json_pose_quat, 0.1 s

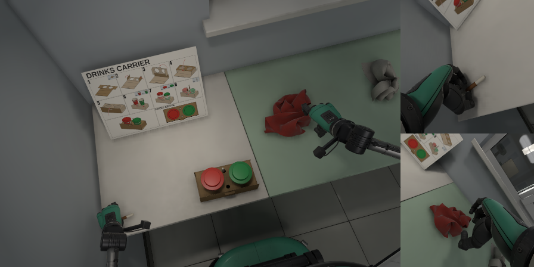R 528 -219 177, 27 -11 -96, 94 25 24, 31, tips 16 15 107, 16 78 108, 6 43 74, -10 40 66, -21 39 60. L 416 525 -3, -2 20 -98, -99 -14 -1, 11, tips 17 -29 106, 18 -66 108, 6 -43 74, -10 -40 66, -21 -39 59. Base. Camera 189 211 1035, 42 -6 -90, -25 -97 -5
{"right": {"position": [0.528, -0.219, 0.177], "rotation": [0.142, 0.612, 0.777, 0.044], "gripper": 0.031, "thumb": [0.016, 0.015, 0.107], "index": [0.016, 0.078, 0.108], "middle": [0.006, 0.043, 0.074], "ring": [-0.010, 0.040, 0.066], "little": [-0.021, 0.039, 0.060]}, "left": {"position": [0.416, 0.525, -0.003], "rotation": [0.069, -0.751, 0.653, 0.072], "gripper": 0.011, "thumb": [0.017, -0.029, 0.106], "index": [0.018, -0.066, 0.108], "middle": [0.006, -0.043, 0.074], "ring": [-0.010, -0.040, 0.066], "little": [-0.021, -0.039, 0.059]}, "base": [0.000, 0.000, 0.000]}

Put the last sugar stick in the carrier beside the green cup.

{"right": {"gripper": 0.030}, "left": {"gripper": 0.010, "thumb": [0.017, -0.028, 0.106], "index": [0.017, -0.065, 0.108], "little": [-0.021, -0.040, 0.059]}}
